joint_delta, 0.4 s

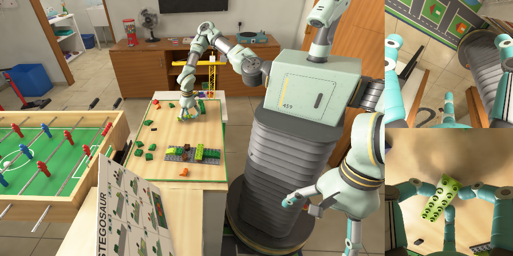R joints 59 125 -97 132 -117 65 120, 92 -530 25, 0 0 -100, 62 79 0, 35, tips 0 -30 133, 19 13 131, -19 13 131. L joints 111 26 -98 81 -110 117 -75, 529 137 261, 0 0 -100, 0 -100 0, 142, tips 0 82 147, 71 -41 147, -71 -41 147. Torso joints 290. Base. Camera 862 31 708, -64 -45 -62, -54 84 -5

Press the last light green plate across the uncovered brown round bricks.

R486520542508530521475484t500506497i498496498m503497498 B500500500
